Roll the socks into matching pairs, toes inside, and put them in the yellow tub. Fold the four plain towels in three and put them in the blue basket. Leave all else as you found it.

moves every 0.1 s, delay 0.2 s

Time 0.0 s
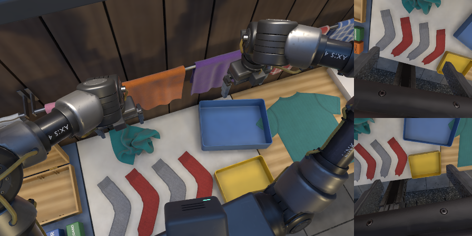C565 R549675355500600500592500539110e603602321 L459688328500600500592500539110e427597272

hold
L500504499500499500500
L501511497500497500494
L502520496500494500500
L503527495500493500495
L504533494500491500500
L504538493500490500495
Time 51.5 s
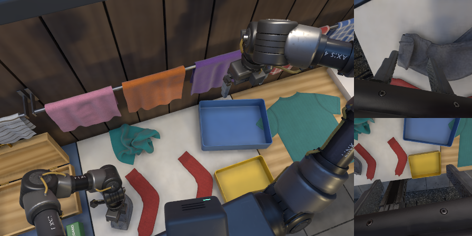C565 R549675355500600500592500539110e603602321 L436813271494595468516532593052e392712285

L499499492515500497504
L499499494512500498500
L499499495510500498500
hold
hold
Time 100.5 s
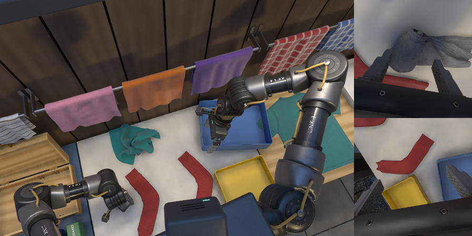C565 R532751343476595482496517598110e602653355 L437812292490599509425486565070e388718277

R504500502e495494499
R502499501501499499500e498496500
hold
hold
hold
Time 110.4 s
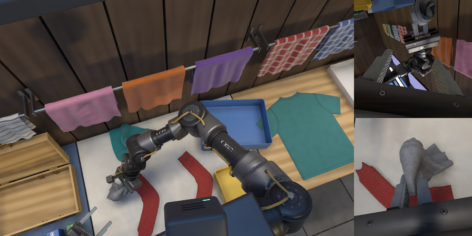C565 R444793298469588464433507573013e517705343 L429775273567500574432461561070e365715198

R513483503500496500500
R514483504500497500500
R514484503499497500500
R513486504499497500500
R512488503500497499500e506487507
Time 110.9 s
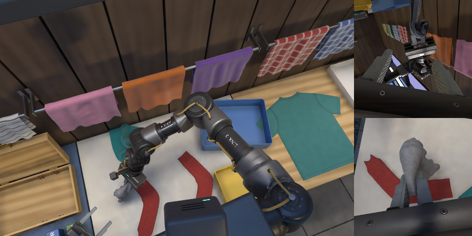C565 R449784300471588463429506570013e521699348 L429775273567500574432461562070e365715198

R510490503500498499500e505488506
R508492502500498500500
hold
hold
hold
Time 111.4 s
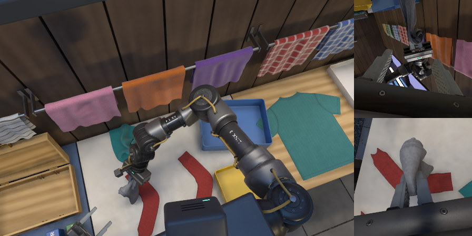C565 R454779301473588461426507567013e525693352 L429775273567500574432461561070e365715198

hold
hold
hold
hold
hold
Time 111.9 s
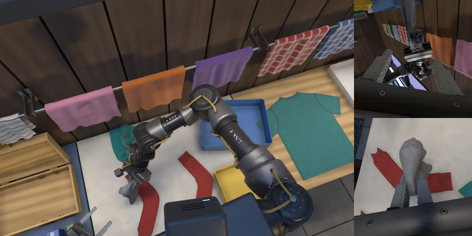C565 R454779301473588461426507567013e525693352 L429775273567500574432461561070e365715198

hold
hold
hold
hold
hold
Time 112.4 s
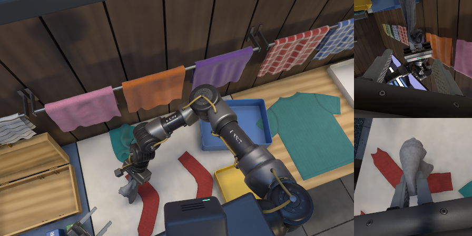C565 R454779301473588461426507567013e525693352 L429775273567500574432461561070e365715198

hold
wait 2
L503500503500500499500
L505500507500500499503
L508500511499500499500
L510500513499500499497
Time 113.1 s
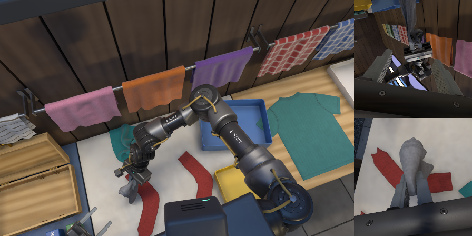C565 R454779301473588461426507567013e525693352 L430775273567500574431461561070e365715198

L513500516499500499500
L514501517499500499492
L514501518498500498500
L514501518
L514500518499500499500
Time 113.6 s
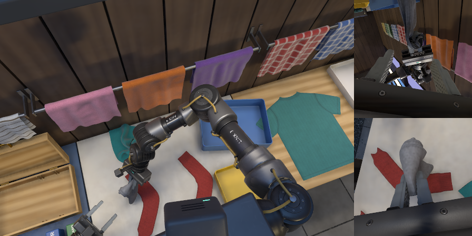C565 R454779301473588461426507567013e525693352 L436775281567500574431464562065e366720203

L514500517
L514500516499500499500
L514500516499501499497
L515500516499500499507
L515500517
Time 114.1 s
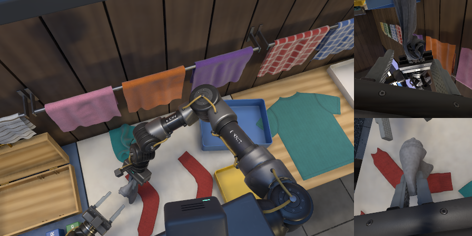C565 R454779301473588461426507567013e525693352 L442776289567500574430466563065e368724207

L515500515
L513500514
L510500511
L506499507
L503499503499500500503
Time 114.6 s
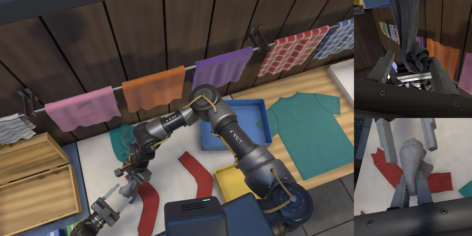C565 R454779301473588461426507567013e525693352 L449776297567500574430467563062e371729213

hold
L500500500500500500495
L500500500500500500488
hold
hold
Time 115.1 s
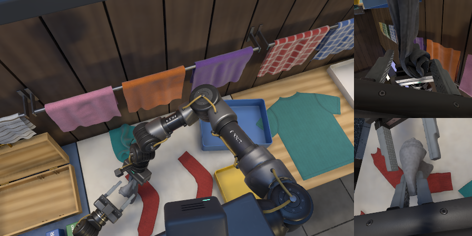C565 R454779301473588461426507567013e525693352 L451775299567500574430468563065e371730214

hold
L500500500500500500485
hold
L500500500500500500497
hold
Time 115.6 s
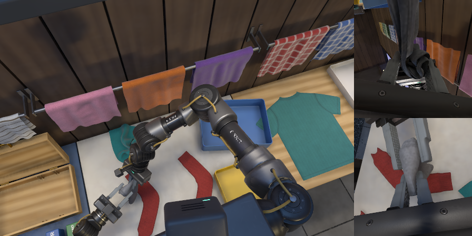C565 R454779301473588461426507567013e525693352 L451775299567500574430468563038e371730214

L501500499500500500490
L501500499500500500490
L500500500500500500491
hold
hold
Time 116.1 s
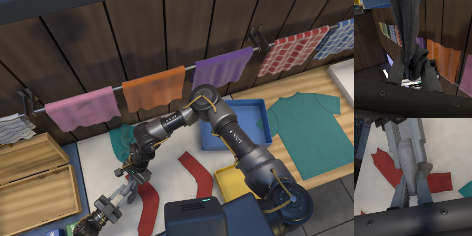C565 R454779301473588461426507567013e525693352 L451776298567500574430468563020e372730214

R501500500
L500499500501500500491
hold
hold
hold
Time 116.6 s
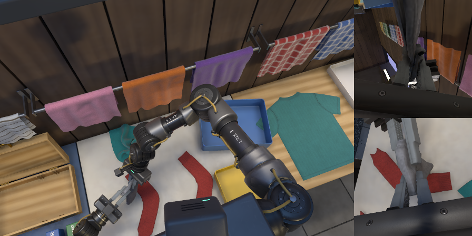C565 R454779301473588461426506567013e525693352 L451776298567500574430468564012e372730214

hold
L500500501500500500490
hold
L499499501500500500497
L499499501
L499499501500499500495
hold
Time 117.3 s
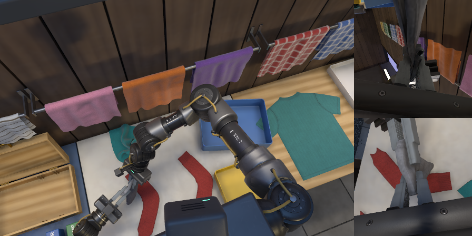C565 R454779301472588462426506567013e526693352 L451776298568500574430468564011e372730215

hold
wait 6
R501500499499500499515
R501500499499500499506
R501500499500500500513 L500500500
hold
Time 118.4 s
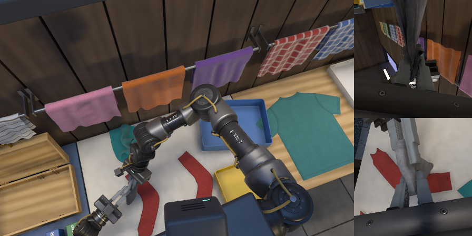C565 R454779301473588461426507567027e525693352 L451775298567500574430468564010e372730214

R500500499500499500500
hold
R500500500500500500512
hold
R501500501500500500507
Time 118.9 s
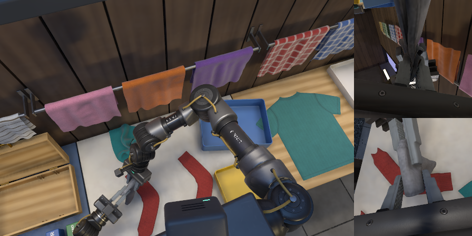C565 R454779301473588461426507567033e525693352 L451775298567500574429468563010e372730214

R502498502
R503495504500500501506
R506490507500500502500
R509486510500500503506
R512483512500500504500
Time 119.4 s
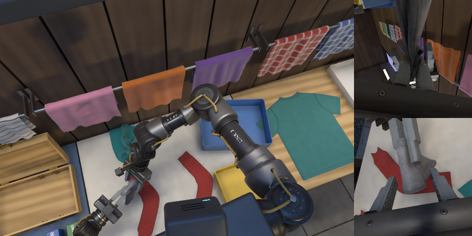C565 R455778302473588461426506567058e526693352 L451776298567500574429468563010e372730214

R513482513499500504504
R513482514499500504500
R512483513500500503500
R510485511500500503500
R507488509
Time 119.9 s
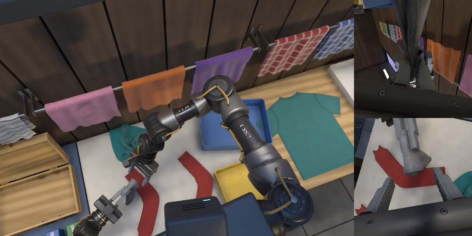C565 R461770308467586461426502567068e537689358 L451775298567500574430468563010e372730214

R504493505
R502498502500500500505
hold
hold
R500500499500500500497
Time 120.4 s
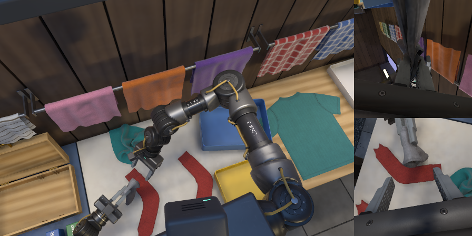C565 R464765312465585461426500567068e543686360 L451775298567500574429468563010e372730214

hold
hold
hold
hold
L500500500493500493500
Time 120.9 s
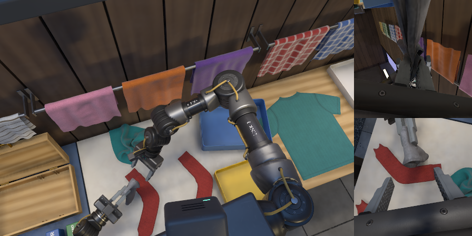C565 R464765311465585461426500567070e543686360 L451776298567500574429468563010e372730214

L500500500486500484500
L500500500480500477500
L500500500477500474500e500500499
L500500500473500470500
L500499500470500467500
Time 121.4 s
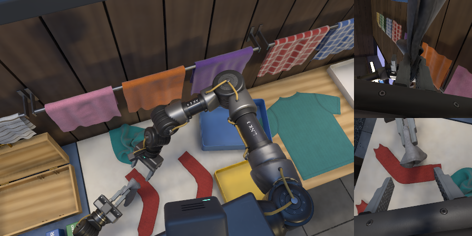C565 R464765311465585461426500567070e543686360 L451776298567500574426498567010e372730213

L501500500469501465500
L501500500467500464500
L500500500466500462500
L500499500464500461500
L500500500465500461500
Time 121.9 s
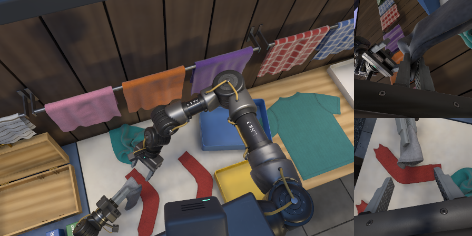C565 R464765311465585461426500567070e543686360 L451775298567500574452576544010e373731211

L500500500464500460500e502501497
L500500499465500461500
L500499500466500462500
L500500500467500463500
L500500500469500465500
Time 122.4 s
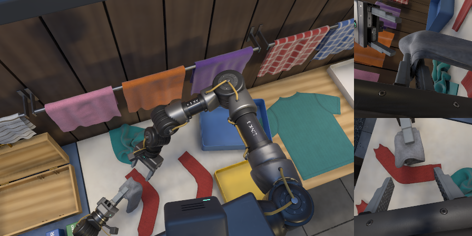C565 R464765311465585461426500567070e543686360 L451776298567500574508599493010e374732209

L500500500471500468500
L501500500474500471500
L501500500477500475500
L500500500481500479500
L500500499488501487500
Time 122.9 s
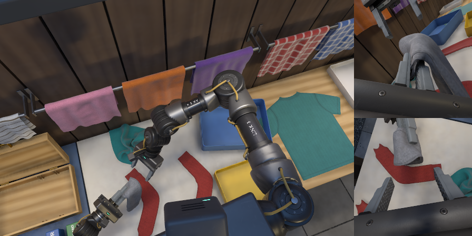C565 R464765311465585461426500567070e543686360 L451776298567500574559561447010e376733206

hold
hold
hold
hold
hold
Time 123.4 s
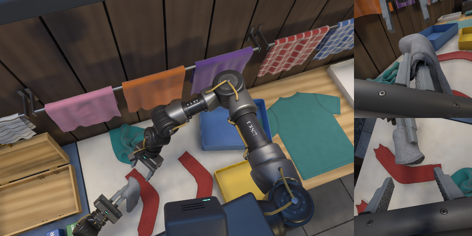C565 R464765311465585461426500567070e543686360 L451776298567500574565549441010e376733205

hold
hold
hold
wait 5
L500500500493500492500e499500502
L500500500486500484500
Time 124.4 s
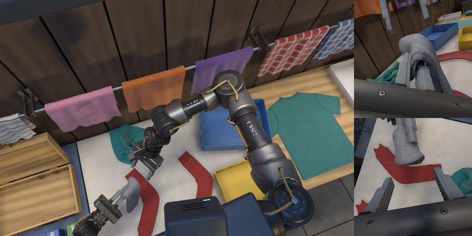C565 R464765311465585461426500567070e543686360 L451776298567500574564549441010e376733205

L500499501481500479500
L501499500478500476500
L501500500476500473500
L500500500474500471500
L500500500472500469500
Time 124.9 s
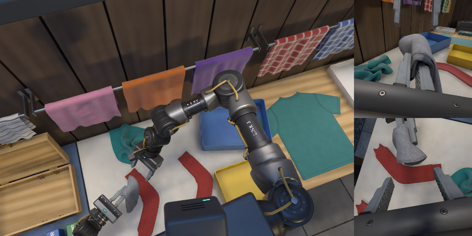C565 R464765311465585461426500567070e543686360 L451775298567500574574509433010e376734205

L500500500469500466500
L500500500468500465500e502502497
L500500500468500464500
L500499500467500463500
L500500500466500462500
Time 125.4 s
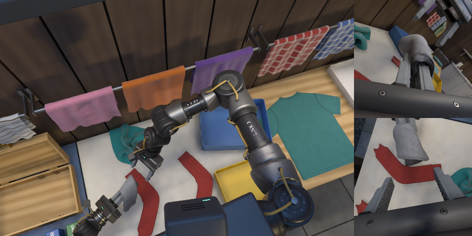C565 R464765311465585461426500567070e543686360 L451776298567500574554432451010e378735202

L500500499465500462500
L500500500465500461500e503502497
L501500500466500462500
L500500500467500463500
L500500500468500464500
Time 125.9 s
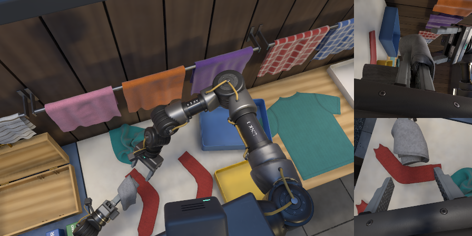C565 R464765311465585461426500567070e543686360 L451775298567500574502400498010e379736200

L500500500469500465500
L500500500471500467500
L500500500472500469500
L501500500479501477500e509506492
L501499501485500484500e525516482
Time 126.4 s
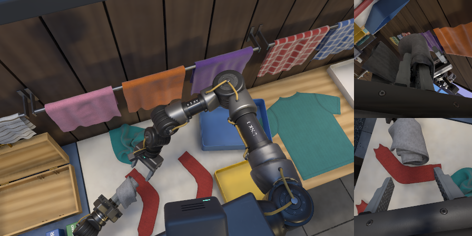C565 R464765311465585461426500567070e543686360 L451776298567500574448429547010e382738198

L501499501489500488500e544527474
L501499500490500489500e557533476
L500500500490500488500e568536484
L499500500488500487500e580539499
L498500500488500487500e591540517
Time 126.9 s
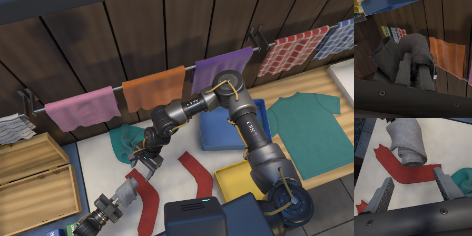C565 R464765311465585461426500567070e543686360 L451775299567500574433458561010e397748189

L500500499491500490500e569528522
L502500499
L501500501499501499500
hold
hold
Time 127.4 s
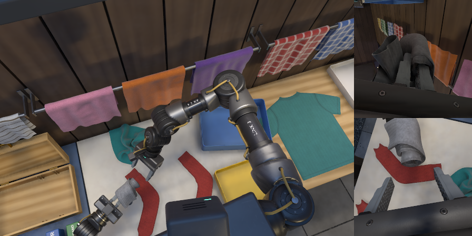C565 R464765311465585461426500567070e543686360 L451776298567500574428478565009e430762192

hold
hold
hold
L500499500e504501502
L500499500
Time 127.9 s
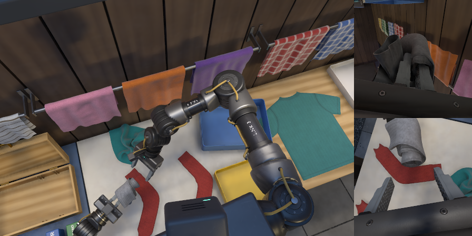C565 R464765311465585461426500567070e543686360 L451776298567500574428477565009e430762193

hold
hold
hold
hold
hold
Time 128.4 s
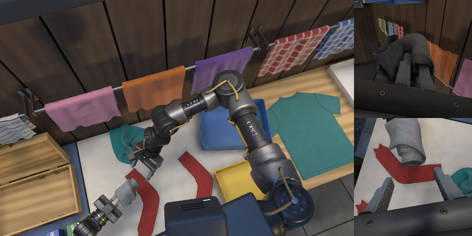C565 R464765311465585461426500567070e543686360 L451775298567500574428477565009e431762193

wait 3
R498502499500500497503
R495504497500499493508
R490507495500499488500
R488509494501499485506e454489484
R487510493501498483500
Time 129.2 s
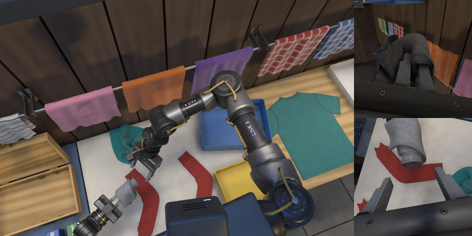C565 R463766311470587460425505567078e536684358 L451775299567500574428477565009e431762193

R488510493501498483500
R490511494501498484500
R491511495501499486500
R493512494501499489500
R495513492501498492504
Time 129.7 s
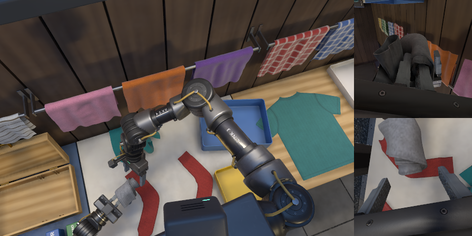C565 R457771307497592461428525564084e512681346 L451775298567500574428477565009e431762193

R498515490501498493500
R499517488500498494500
R500518487500499494497
R500516488501499495496
R501513490501499496500
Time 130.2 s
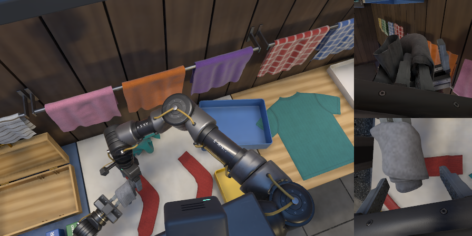C565 R455778303510592461430534563088e503685338 L451775298567500574428477565009e431762193

R501508493
R501504496
hold
R500500500
R500500500500500500496
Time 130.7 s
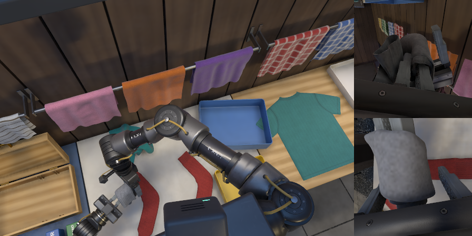C565 R455783299515591462431537562084e498689332 L451775298567500574428477565009e431762193

L500500500
hold
R500500500500500500496
hold
R500500500500500500496
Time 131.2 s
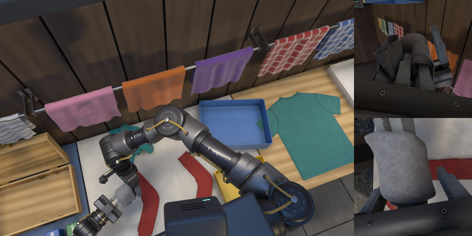C565 R455784299515591462431537562080e498689332 L451775298567500574428477565009e431762193

hold
R500500500500500500496
hold
R500500500500500500496
hold
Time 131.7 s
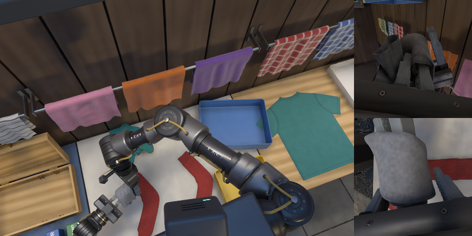C565 R455784299515591462431537562069e498689332 L451775298567500574428477565009e431762193

R500500500500500500497
hold
R501499500500500500496
hold
R500500501500500500496
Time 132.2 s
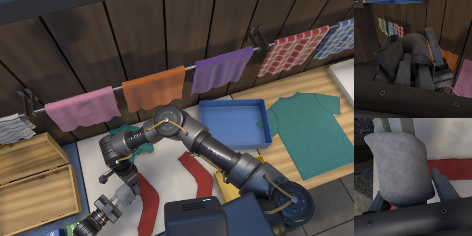C565 R455784299515591462431537562058e498689332 L451775298567500574428477565009e431762193

hold
R500500500500500500496
hold
R500500500500500500496
R500500500
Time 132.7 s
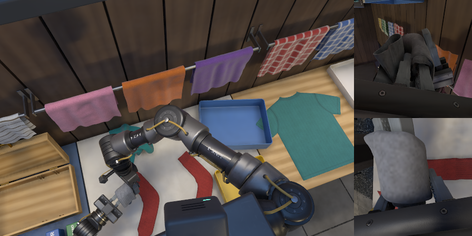C565 R455784299515591462431537562050e498689332 L451775298567500574428477565009e431762193

R500500500500500500496
hold
R500500500500500500497
hold
hold
